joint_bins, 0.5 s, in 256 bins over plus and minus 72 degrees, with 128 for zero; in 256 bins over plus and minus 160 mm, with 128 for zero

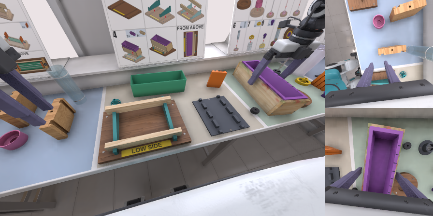R joints 126 69 -126 67 -78 93 2, 456 -573 63, 0 0 -100, -13 -99 0, 128. L joints 123 56 -99 111 114 -100 -33, 390 250 143, 0 0 -100, 100 1 0, 40. Torso joints 234. Base. Head -13 50. Camera 145 -17 378, 63 -14 -77, -22 -97 0

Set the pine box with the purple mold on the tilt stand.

130 128 129 127 128 131 128 189 128 128 128 128 128 128 128 80 128 128 128 128 128 128
